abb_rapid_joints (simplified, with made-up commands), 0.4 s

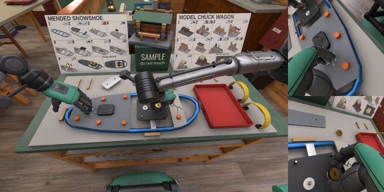R joints 102 30 -107 123 61 -103 138, 411 -85 881, 0 1 -100, 71 -70 -1, 31, tips 15 24 124, 24 70 125, 7 70 125, -10 40 66, -22 39 59. L joints 32 65 -24 116 90 -88 -54, 397 265 882, 0 23 -97, 0 97 23, 96, tips 15 12 123, 21 -106 124, 4 -107 125, -13 -107 122, -28 -104 102. Torso joints 232. Base. Head -3 43. Camera 140 -6 1277, 63 -4 -78, -6 -100 1
T_ROB_R: MoveAbsJ [101.9,29.8,-106.6,123.1,60.6,-103.4,138.2], v10, fine, tool0;
T_ROB_R: g_MoveTo 31.0;
T_ROB_R: Set_thumb [15.3,23.9,123.8];
T_ROB_R: Set_index [23.9,70.0,125.2];
T_ROB_R: Set_middle [6.8,69.9,124.9];
T_ROB_R: Set_ring [-9.8,40.0,65.7];
T_ROB_R: Set_little [-21.5,39.3,59.3];
T_ROB_L: MoveAbsJ [32.2,64.8,-23.7,115.9,89.5,-88.3,-54.0], v10, fine, tool0;
T_ROB_L: g_MoveTo 96.0;
T_ROB_L: Set_thumb [15.1,12.2,123.0];
T_ROB_L: Set_index [21.1,-105.7,123.8];
T_ROB_L: Set_middle [4.0,-106.7,124.6];
T_ROB_L: Set_ring [-12.5,-106.9,121.5];
T_ROB_L: Set_little [-28.1,-104.4,102.2];
Set_torso [231.8];
Set_base [0.0,0.0,0.0];
Set_head [-3.5,43.1];

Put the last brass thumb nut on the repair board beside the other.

T_ROB_R: MoveAbsJ [110.8,17.3,-114.1,106.8,89.5,-104.0,168.4], v200, fine, tool0;
T_ROB_R: g_MoveTo 31.4;
T_ROB_R: Set_thumb [15.4,23.9,123.8];
T_ROB_R: Set_index [23.3,70.1,125.2];
T_ROB_R: Set_middle [6.8,69.8,124.9];
T_ROB_R: Set_ring [-9.8,39.9,65.6];
T_ROB_R: Set_little [-21.4,39.3,59.3];
T_ROB_L: MoveAbsJ [33.0,64.1,-25.3,115.8,87.4,-89.4,-53.2], v20, fine, tool0;
T_ROB_L: Set_thumb [15.1,12.0,123.1];
T_ROB_L: Set_middle [3.1,-110.2,125.9];
Set_base [0.1,-0.1,0.0];
